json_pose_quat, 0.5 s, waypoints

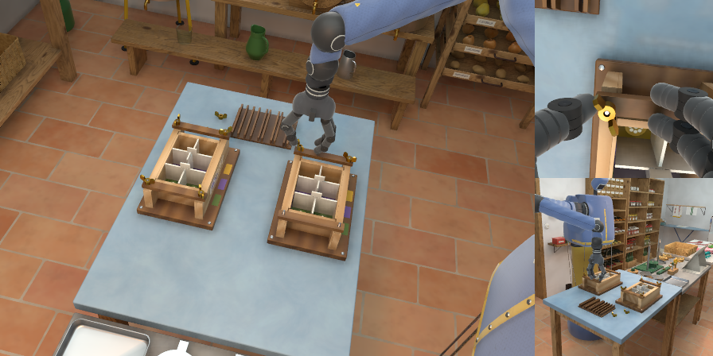R 697 -398 109, 0 0 -100, -95 -30 0, 46, tips 0 -35 176, 15 33 178, -15 34 178. Base. Camera 413 602 1108, 24 -62 -75, -89 -45 9
{"arm": {"position": [0.697, -0.398, 0.109], "rotation": [0.002, -0.806, 0.592, 0.001], "gripper": 0.046, "thumb": [0.000, -0.035, 0.176], "index": [0.015, 0.033, 0.178], "middle": [-0.015, 0.034, 0.178]}, "base": [0.000, 0.000, 0.000]}

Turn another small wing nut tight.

{"arm": {"position": [0.660, -0.405, 0.109], "rotation": [0.002, -0.853, 0.521, 0.003], "thumb": [0.000, -0.035, 0.177]}}
